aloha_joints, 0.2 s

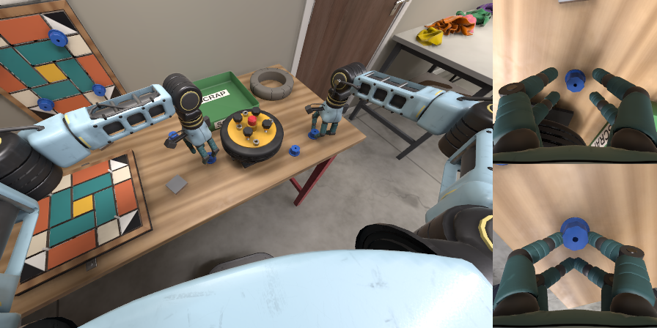R joints 78 64 -89 80 -93 79 -154, 510 -411 24, 0 0 -100, 99 -17 0, 24, tips 19 -19 130, 19 21 131, -19 4 125, -19 -6 125. L joints 84 19 -90 84 84 -87 -83, 491 35 63, 0 0 -100, 85 52 0, 42, tips 18 29 131, 19 -29 131, -19 -29 131, -19 29 131. Torso joints 696. Base. Head -14 57. Camera 121 -19 532, 52 -13 -84, -25 -97 0
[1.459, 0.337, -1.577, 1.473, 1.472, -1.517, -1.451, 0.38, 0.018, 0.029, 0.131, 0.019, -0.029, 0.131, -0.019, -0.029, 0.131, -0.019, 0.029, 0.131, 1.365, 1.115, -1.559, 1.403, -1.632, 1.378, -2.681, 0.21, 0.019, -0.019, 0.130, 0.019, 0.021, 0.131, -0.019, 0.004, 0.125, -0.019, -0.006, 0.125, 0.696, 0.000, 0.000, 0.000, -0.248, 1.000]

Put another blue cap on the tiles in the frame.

[1.423, 0.330, -1.597, 1.454, 1.442, -1.480, -1.458, 0.38, 0.018, 0.029, 0.131, 0.019, -0.030, 0.131, -0.019, -0.030, 0.131, -0.019, 0.030, 0.131, 1.364, 1.113, -1.560, 1.399, -1.632, 1.378, -2.682, 0.08, 0.019, 0.009, 0.116, 0.019, -0.024, 0.101, -0.019, -0.022, 0.107, -0.019, 0.020, 0.107, 0.695, 0.000, 0.000, 0.000, -0.246, 0.999]
